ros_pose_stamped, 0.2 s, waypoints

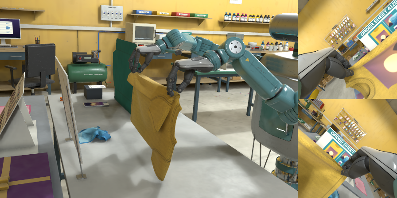R 750 -179 351, 44 0 -90, 90 0 44, 1, tips 15 34 125, 21 50 125, 5 50 126. L 749 185 352, 44 0 -90, -90 0 -44, 0, tips 15 -36 125, 21 -51 126, 5 -52 126. Base. Camera 1131 968 568, -35 -90 -27, -94 35 5
right_pose: {position: {x: 0.7499, y: -0.1793, z: 0.3507}, orientation: {x: 0.690, y: 0.688, z: 0.160, w: 0.160}}
right_gripper: {position: 0.0007}
right_thumb: {thumb_x: 0.0151, thumb_y: 0.0344, thumb_z: 0.1253}
right_index: {index_x: 0.0210, index_y: 0.0498, index_z: 0.1255}
right_middle: {middle_x: 0.0046, middle_y: 0.0504, middle_z: 0.1256}
left_pose: {position: {x: 0.7491, y: 0.1849, z: 0.3520}, orientation: {x: -0.688, y: 0.690, z: -0.159, w: 0.160}}
left_gripper: {position: 0.0001}
left_thumb: {thumb_x: 0.0154, thumb_y: -0.0364, thumb_z: 0.1254}
left_index: {index_x: 0.0212, index_y: -0.0514, index_z: 0.1260}
left_middle: {middle_x: 0.0047, middle_y: -0.0515, middle_z: 0.1257}
base: {forward: 0.0000, left: 0.0000, turn_left: 0.000}

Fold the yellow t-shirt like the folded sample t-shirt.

right_pose: {position: {x: 0.7564, y: -0.1791, z: 0.3622}, orientation: {x: 0.688, y: 0.686, z: 0.168, w: 0.168}}
right_gripper: {position: 0.0000}
right_thumb: {thumb_x: 0.0166, thumb_y: 0.0510, thumb_z: 0.1195}
right_index: {index_x: 0.0206, index_y: 0.0397, index_z: 0.1217}
right_middle: {middle_x: 0.0048, middle_y: 0.0455, middle_z: 0.1231}
left_pose: {position: {x: 0.7554, y: 0.1854, z: 0.3636}, orientation: {x: -0.686, y: 0.688, z: -0.168, w: 0.168}}
left_gripper: {position: 0.0000}
left_thumb: {thumb_x: 0.0162, thumb_y: -0.0537, thumb_z: 0.1196}
left_index: {index_x: 0.0199, index_y: -0.0397, index_z: 0.1214}
left_middle: {middle_x: 0.0048, middle_y: -0.0465, middle_z: 0.1232}
base: {forward: 0.0000, left: -0.0001, turn_left: 0.000}
